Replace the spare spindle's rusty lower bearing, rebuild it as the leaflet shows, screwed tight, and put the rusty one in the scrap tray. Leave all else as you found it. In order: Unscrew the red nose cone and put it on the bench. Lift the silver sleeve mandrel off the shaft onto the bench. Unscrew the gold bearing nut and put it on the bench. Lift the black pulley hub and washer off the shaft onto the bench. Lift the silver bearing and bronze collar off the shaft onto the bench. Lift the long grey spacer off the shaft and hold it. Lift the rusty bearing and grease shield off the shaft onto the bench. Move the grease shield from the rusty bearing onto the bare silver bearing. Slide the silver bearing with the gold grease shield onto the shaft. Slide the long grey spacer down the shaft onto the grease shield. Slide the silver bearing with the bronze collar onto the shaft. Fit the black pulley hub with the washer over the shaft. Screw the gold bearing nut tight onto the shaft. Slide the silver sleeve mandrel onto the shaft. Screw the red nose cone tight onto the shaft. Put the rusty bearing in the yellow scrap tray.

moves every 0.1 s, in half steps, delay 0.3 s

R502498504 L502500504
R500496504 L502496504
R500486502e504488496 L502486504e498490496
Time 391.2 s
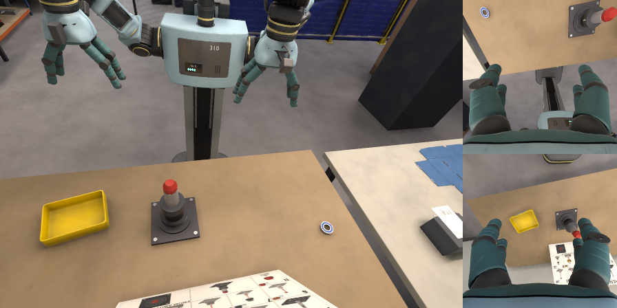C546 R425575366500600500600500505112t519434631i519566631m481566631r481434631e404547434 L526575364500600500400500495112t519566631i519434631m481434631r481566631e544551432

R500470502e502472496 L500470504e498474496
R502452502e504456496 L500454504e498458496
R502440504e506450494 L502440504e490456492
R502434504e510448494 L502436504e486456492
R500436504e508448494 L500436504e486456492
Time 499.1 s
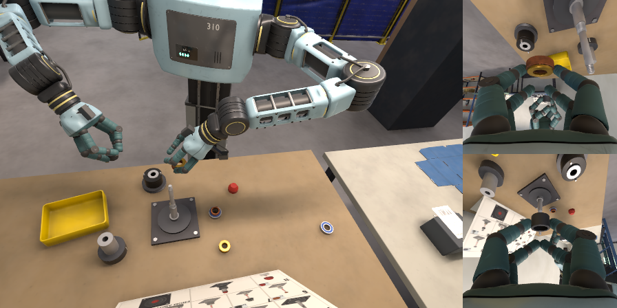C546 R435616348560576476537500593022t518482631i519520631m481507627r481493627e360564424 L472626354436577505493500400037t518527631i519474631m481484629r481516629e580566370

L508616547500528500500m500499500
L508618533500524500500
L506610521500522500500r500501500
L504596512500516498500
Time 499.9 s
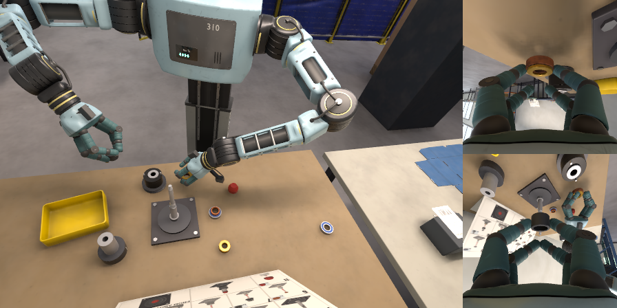C546 R435616347560577476537500593022t518482631i519520631m481507627r481493627e360564424 L474663371440576524464501407037t518526631i519473631m481483629r481516629e574585370

Lt500488497i500520494m500509497r500491497
Lt500487497i500521494r500491497
Lt500488497i500519494m500505498r500494498
Lt500490497i500517495m500499500r500501500
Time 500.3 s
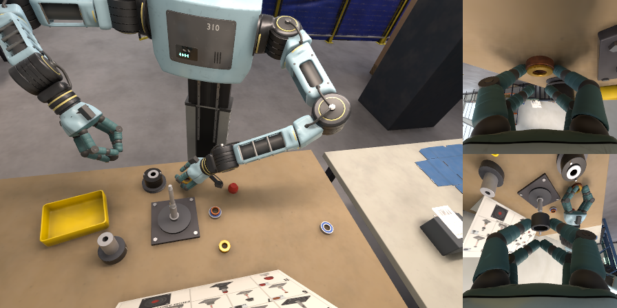C546 R435616348560576476537500593022t518482631i519520631m481507627r481493627e360564424 L474668371440576525462500407036t518526631i519473631m481485629r481516629e573588370

Lt500492499i500514497m500495502r500505502
Lt500496500i500507499m500498501r500502501
Lt500499500i500501500m500502499r500498499
Lt500502500i500498500m500501499r500499499
Lt500504500i500496500m500498500r500502500
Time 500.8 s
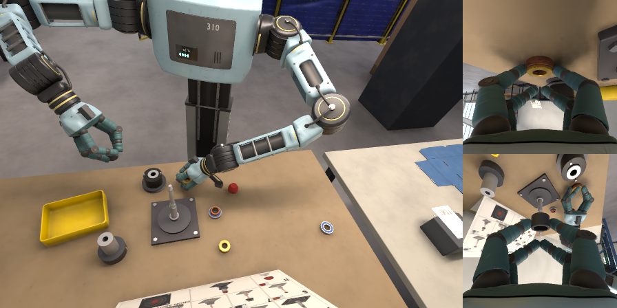C546 R435616348560576476537500593022t518482631i519520631m481507627r481493627e360564424 L474668371440576525462500407036t518526631i519473631m481489627r481511627e572588370

Lt500510500i500489500m500483503r500517503
Lt500513500i500486500m500479504r500521504
Lt501512499i500486500m500481503r500519503
Lt501509499i500488499m500488501r500513501
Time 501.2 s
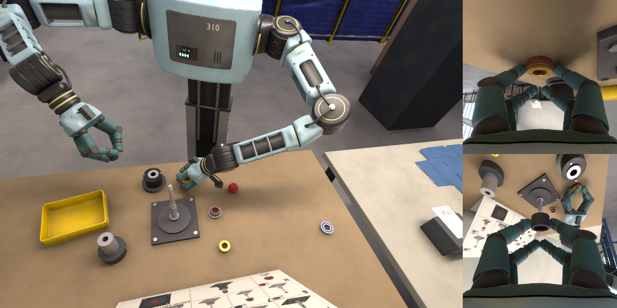C546 R435616348560576476537500593022t518482631i519520631m481507627r481493627e360564424 L474668371440577524462500407040t518528631i519472631m481489627r481511627e572588370

Lt500501500m500493501
Lt500495500i500501500r500505500
Lt500493500i500511500m500506499r500494499
Lt500486499i500524498m500519496r500481497
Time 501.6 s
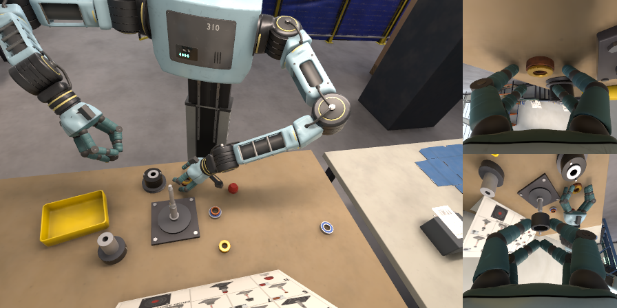C546 R435616348560576476537500593022t518482631i519520631m481507627r481493627e360564424 L474668371440577524462500407067t519542631i519459631m481468631r481531631e573588370

Lt500479497i500534493m500530491r500470492
Lt500484498i500524495m500517496r500483496
Lt500506501i500490502m500484503r500515503
Lt500509501i500485502m500475505r500524505
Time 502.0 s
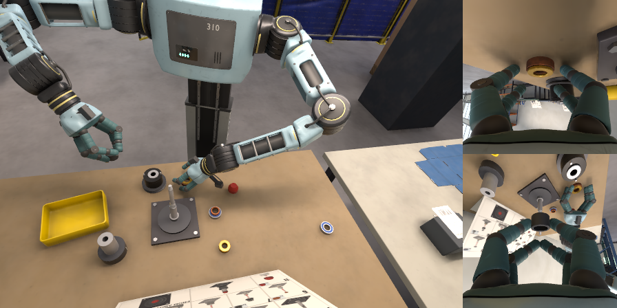C546 R435616348560576476537500593022t518482631i519520631m481507627r481493627e360564424 L474668371440577524462500407053t518535630i519466630m481472630r481529630e573588370

L500498502t500510501i500484501
Lt500507501i500486501m500490501
L500494502500500498500t500501500i500490500
L500486502497500496500i500499500
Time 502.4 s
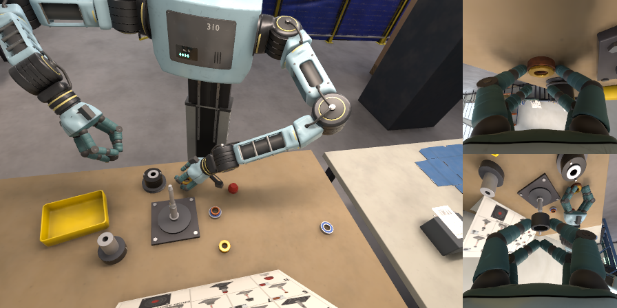C546 R435616348560576476537500593022t518482631i519520631m481507627r481493627e360564424 L474668371440577524462500407046t518533631i519471631m481474630r481525630e573588370

L499476504493500483500t500498500i500505500
L495468507485500460500e444434457
L489466508475502437500t500499500e397416442
L485470507466500418500
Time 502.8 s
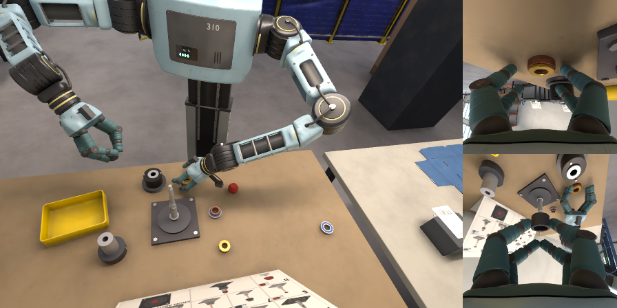C546 R435616348560576476537500593022t518482631i519520631m481507627r481493627e360564424 L474668371441577524462500407064t518538631i519458631m481465631r481535631e572588370

L485474505464500417500
L488480504468500430500i500501500
L493486505478500453500
L499492504
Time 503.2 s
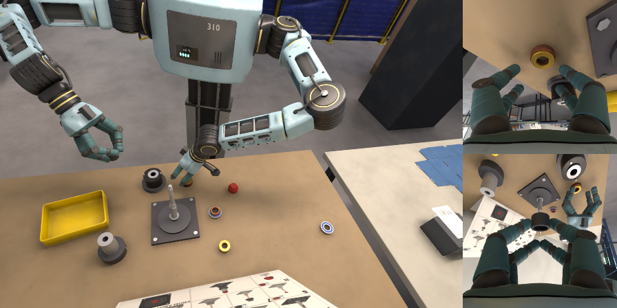C546 R435616347560577476537500593022t518482631i519520631m481507627r481493627e360564424 L474663372467593515462501408057t518536631i519463631m481465631r481535631e559576362

hold
hold
hold
hold
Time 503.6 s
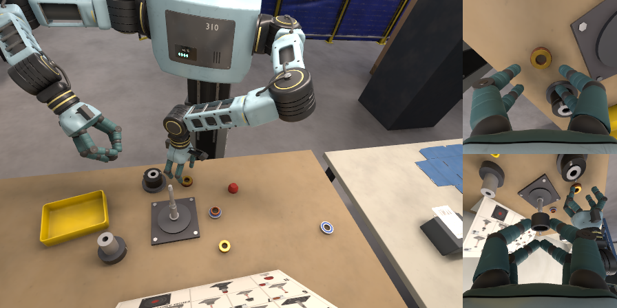C546 R435616348560576476537500593022t518482631i519520631m481507627r481493627e360564424 L472661372499600500463500407057t518536631i519463631m481465631r481535631e540570359

hold
hold
L504500501
L504502501
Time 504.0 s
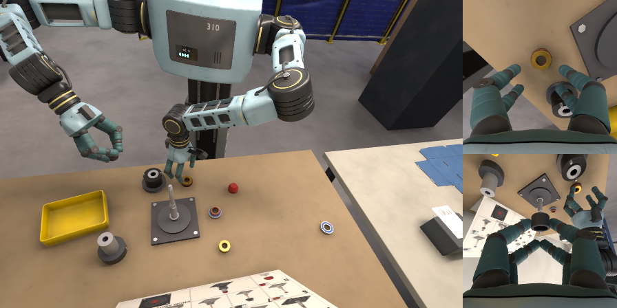C546 R435616347560576476537500593022t518482631i519520631m481507627r481493627e360564424 L472661372500600500462500407056t518536631i519463631m481465631r481535631e539570359

hold
R502498502
hold
hold
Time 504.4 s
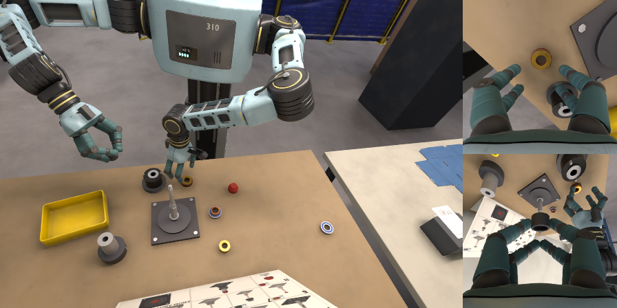C546 R435616348560576476537500593022t518482631i519520631m481507627r481493627e360564424 L473661372500600500462500407056t518536631i519463631m481465631r481535631e539570359

L502506500t500497500i500504499m500504500r500496500
L502516500t500490499i500515498m500515498r500485498
L502528498t500496499i500506499m500507499r500493499
L502536498t500501500i500499500m500498500r500502500
L502532500r500507501
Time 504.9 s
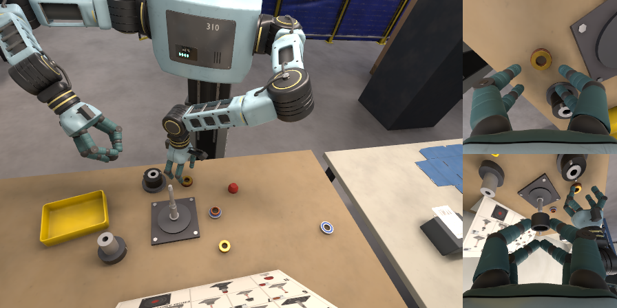C546 R435616347560576476537500593022t518482631i519520631m481507627r481493627e360564424 L472661371500600500462500407053t518535631i519465631m481466631r481534631e539570359

L502522502t500502501i500496501
L502510502
hold
hold
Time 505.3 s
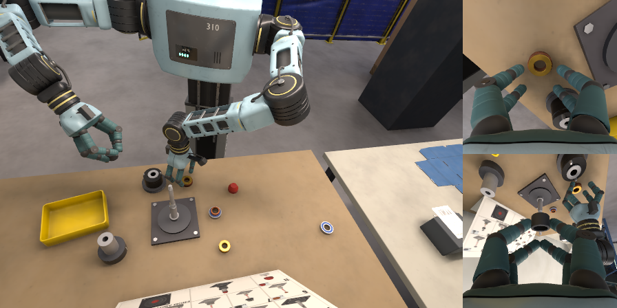C546 R435616347560576476537500593022t518482631i519520631m481507627r481493627e360564424 L472667371500600500462500407049t518533631i519468631m481468631r481531631e538573360

L502500502
hold
Lt500494500i500506500m500506500r500494500
Lt500488500i500512500m500512500r500488500
Lt500488500i500512500m500512500r500488500
Lt500487500i500513500m500512500r500488500
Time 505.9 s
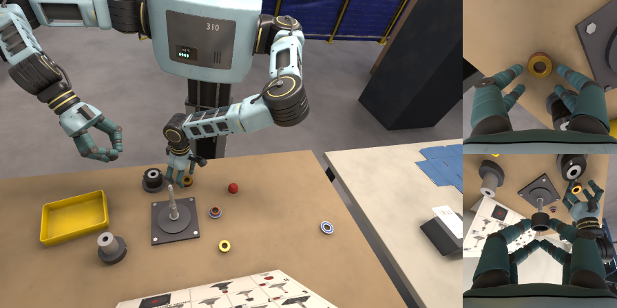C546 R435616347560576476537500593022t518482631i519520631m481507627r481493627e360564424 L472668371500600500462500407050t518533631i519467631m481467631r481533631e538574360

Lt500499499i500505499m500505500r500495500
Lt500497498i500506498m500502499r500497499
L502500502t500496498i500509497m500503498r500497498
L502494502t500492498i500510497m500506498r500494498
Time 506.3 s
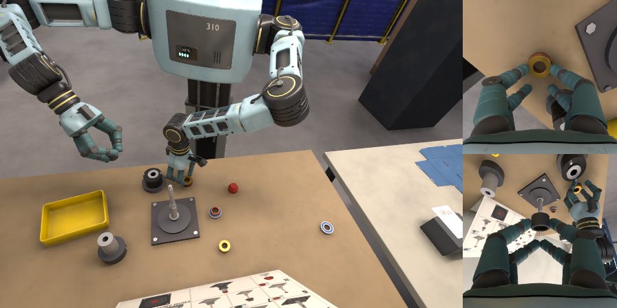C546 R435616347560576476537500593022t518482631i519520631m481507627r481493627e360564424 L472668371500600500462500407028t518521632i519477632m481480631r481520631e538574360

L504484501
L512462498t500496499
L525442494
L552436485
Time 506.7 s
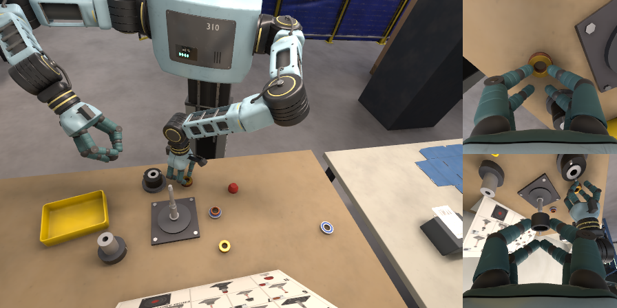C546 R435616347560576476537500593022t518482631i519520631m481507627r481493627e360564424 L472667371500600500462500407019t518518630i519482630m481485629r481515629e538574360

L581446476
Re502498498 L610466468e603458509
L626484463
L633498460
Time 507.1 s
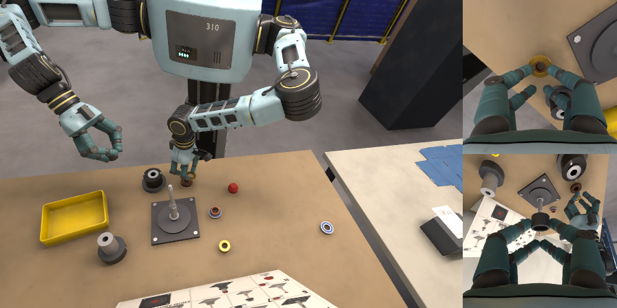C546 R435616347560576476537500593022t518482631i519520631m481507627r481493627e360564424 L478659369500600500462500407019t518518630i519482630m481487629r481513629e543569359

L634504462
L633506460
L634508462e618512562
L635508459e615524572
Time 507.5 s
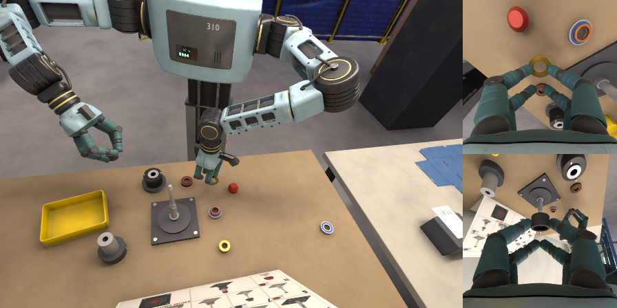C546 R435616347560576476537500593022t518482631i519520631m481507627r481493627e360564424 L498656362499600500462500407019t518518630i519482630m481487629r481513629e563563362

L637510461e605526580
L637508459e591520582
L635508459e576518581
L633508460
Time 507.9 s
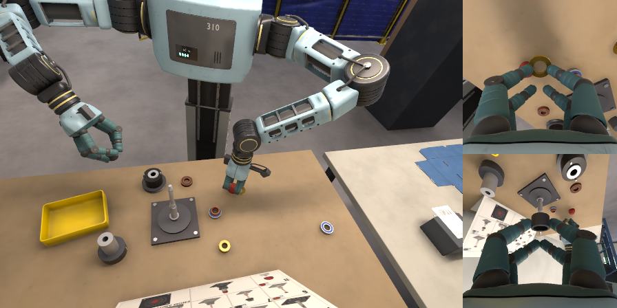C546 R435616347560576476537500593022t518482631i519520631m481507627r481493627e360564424 L521657355499600500462500407019t518518630i519482630m481487629r481513629e583564372

L633508460
L635508459
L635506459
L633508460
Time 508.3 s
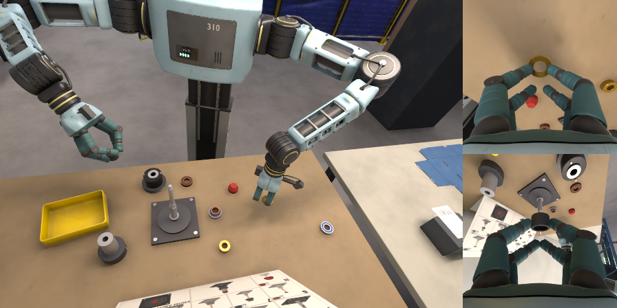C546 R435616347560576476537500593022t518482631i519520631m481507627r481493627e360564424 L544658348499600500462500407019t518518630i519482630m481487629r481513629e598567386

L631506460
L631506460
L625506461
L604506468
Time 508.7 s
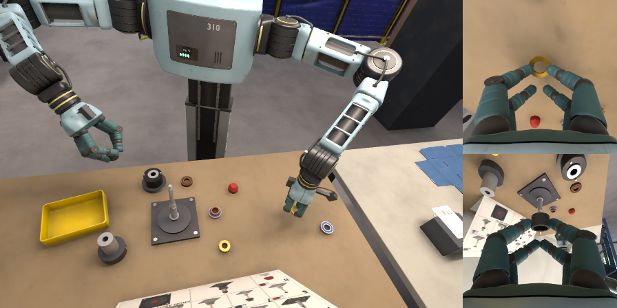C546 R435616347560576476537500593022t518482631i519520631m481507627r481493627e360564424 L567660341499600500462500407019t518518630i519482630m481487629r481513629e604568396

L577504477
L543500489
hold
L504498499
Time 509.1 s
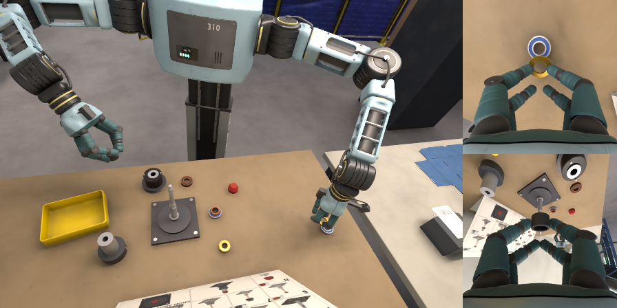C546 R435616347560577476537500593022t518482631i519520631m481507627r481493627e360564424 L587661334499600500462500407019t518518630i519482630m481487629r481513629e605568399

hold
L498498500500500498500
L498498502
hold
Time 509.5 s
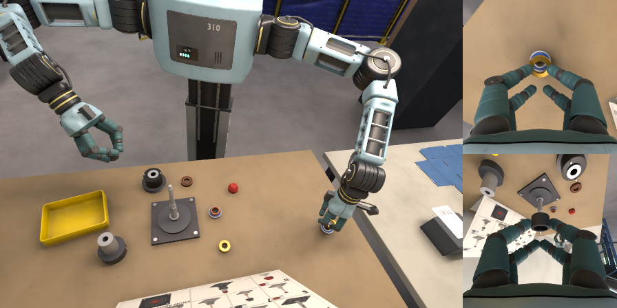C546 R435616347560577476537500593022t518482631i519520631m481507627r481493627e360564424 L591661333500600500462500407019t518518630i519482630m481487629r481513629e605569399

L498500502
L498508502e496496490
L498518502e494496489
L498528502
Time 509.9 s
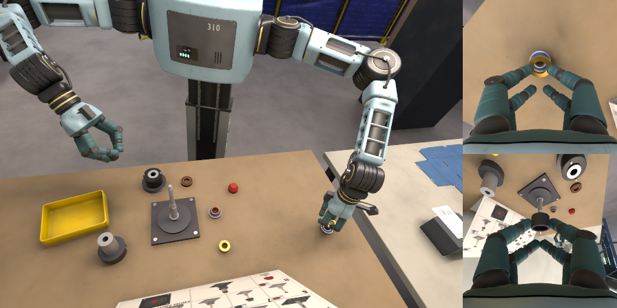C546 R435616347560577476537500593022t518482631i519520631m481507627r481493627e360564424 L591661333500600500462500407019t518518630i519482630m481487629r481513629e605569399

L499532504
L499526504
L499516504
L500506502
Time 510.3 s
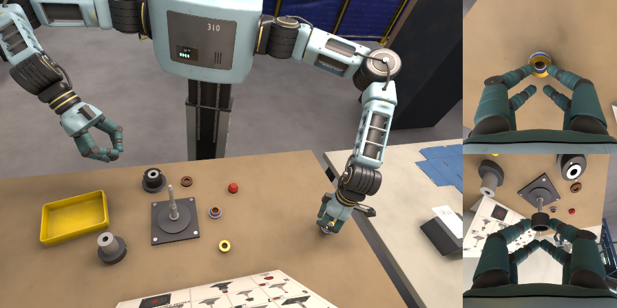C546 R435616347560577476537500593022t518482631i519520631m481507627r481493627e360564424 L591665333500600500462500407019t518518630i519482630m481487629r481513629e605568397

hold
hold
hold
Li500505498m500499500r500501500
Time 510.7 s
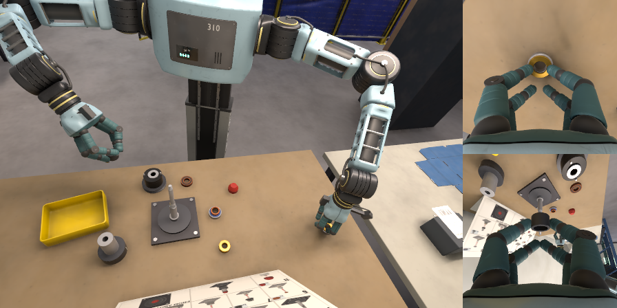C546 R435616347560577476537500593022t518482631i519520631m481507627r481493627e360564424 L591668333500600500462500407019t518518630i519482630m481487629r481513629e604569395

Lt500502500i500499500m500494501r500506501
Lt500511501i500489501m500485502r500515502
Lt500518501i500482501m500479502r500521502
Lt500517501i500482501m500482501r500518501
Lt500509500
Li500495500m500495500
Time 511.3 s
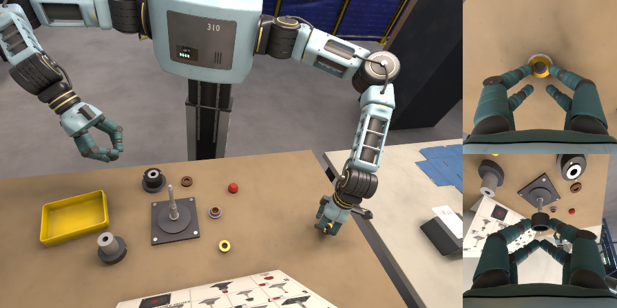C546 R435616347560577476537500593022t518482631i519520631m481507627r481493627e360564424 L591668333500600500462500407029t518524631i519478631m481478630r481521630e604569395

hold
hold
L498490502501496504500
L500480502504492512500
L504472501510474533500
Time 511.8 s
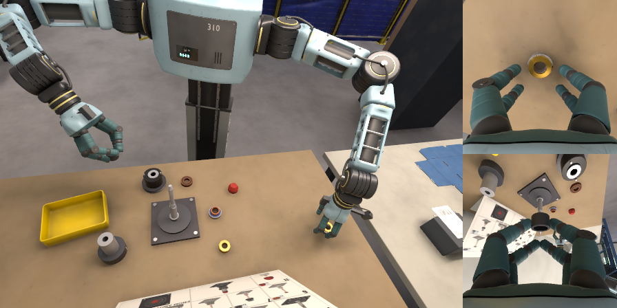C546 R435616347560577476537500593022t518482631i519520631m481507627r481493627e360564424 L591668333500600500462500407056t518536631i519464631m481464631r481536631e604569395

L508470499515458556500
L512474496515442579500
L513480492511436589500
L514486489503442579500
